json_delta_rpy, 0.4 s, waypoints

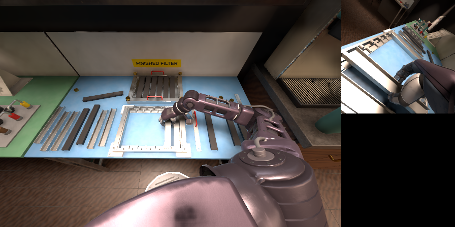R 395 -112 49, 0 0 -100, 35 94 0, 27, tips 13 20 104, 20 59 105, 6 59 105, -9 35 48, -18 34 43. Base. Head -20 56. Camera 118 -27 575, 53 -19 -83, -34 -94 0

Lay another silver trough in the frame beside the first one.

{"arm": {"position": {"x": -1.5, "y": -0.1, "z": -11.9}, "rotation": {"roll": 0.2, "pitch": -0.7, "yaw": -0.6}, "grip": 0.15, "thumb": {"thumb_x": 1.0, "thumb_y": 14.9, "thumb_z": -3.9}, "index": {"index_x": -0.6, "index_y": -6.7, "index_z": -0.9}, "middle": {"middle_x": -0.3, "middle_y": -7.0, "middle_z": -2.0}, "ring": {"ring_x": 0.3, "ring_y": -0.3, "ring_z": 0.5}, "little": {"little_x": 0.4, "little_y": 0.0, "little_z": 0.0}}, "base": {"forward": -0.2, "left": 0.0, "turn_left": 0.0}, "head": {"pan": 0.1, "tilt": -0.1}}
